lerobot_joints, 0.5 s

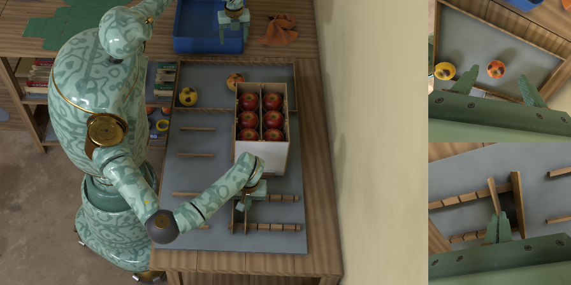R joints 84 55 -70 102 122 -120 -5, 514 -301 84, -1 0 -100, -100 0 1, 2. L joints 106 68 -75 112 148 -134 14, 456 344 207, 0 -1 -100, 99 17 0, 76. Torso joints 239. Base. Camera 483 -1120 1454, -5 61 -79, 100 5 -2
{"right_j1.pos": 84.2, "right_j2.pos": 55.0, "right_j3.pos": -70.2, "right_j4.pos": 101.8, "right_j5.pos": 122.3, "right_j6.pos": -119.9, "right_j7.pos": -4.9, "right_grip.pos": 2, "left_j1.pos": 105.6, "left_j2.pos": 67.8, "left_j3.pos": -75.2, "left_j4.pos": 111.5, "left_j5.pos": 147.7, "left_j6.pos": -133.9, "left_j7.pos": 14.3, "left_grip.pos": 69, "t1.pos": 238.9, "forward.pos": 0.0, "left.pos": 0.0, "turn_left.pos": 0.0}

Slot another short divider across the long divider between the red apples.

{"right_j1.pos": 88.1, "right_j2.pos": 54.8, "right_j3.pos": -71.0, "right_j4.pos": 101.4, "right_j5.pos": 126.5, "right_j6.pos": -122.9, "right_j7.pos": -2.4, "right_grip.pos": 0, "left_j1.pos": 105.5, "left_j2.pos": 67.8, "left_j3.pos": -75.2, "left_j4.pos": 111.5, "left_j5.pos": 147.7, "left_j6.pos": -133.9, "left_j7.pos": 14.2, "left_grip.pos": 69, "t1.pos": 238.9, "forward.pos": 0.0, "left.pos": 0.0, "turn_left.pos": 0.0}
